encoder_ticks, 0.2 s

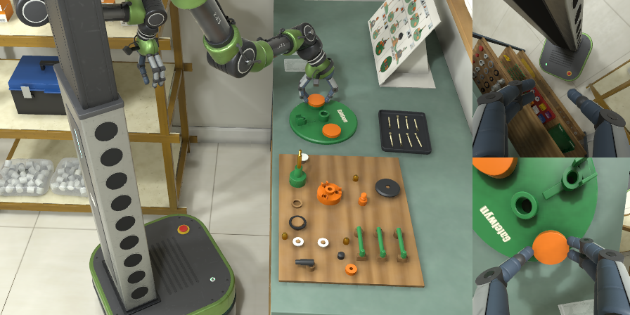R joints -24 21 57 -39 -61 -106, 589 -59 895, -1 1 -100, -81 59 1, 51, tips 0 -36 145, 12 32 147, -12 32 146. L joints -5 -48 128 -15 -95 -75, 118 190 962, -10 -39 -91, -24 90 -36, 50, tips 0 34 145, 12 -33 146, -12 -33 146. Torso joints 825. Base. Camera -351 -1330 2118, 33 64 -69, 89 -46 -1
1776,2285,2694,1609,1351,845,51,0,-36,145,12,32,147,-12,32,146,1987,1499,3506,1878,969,1197,50,0,34,145,12,-33,146,-12,-33,146,825,0,0,2048

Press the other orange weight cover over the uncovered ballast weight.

1776,2289,2673,1601,1366,857,36,0,-29,144,12,26,146,-12,26,146,1987,1499,3506,1878,969,1197,50,0,34,146,12,-33,146,-12,-33,146,825,0,0,2048
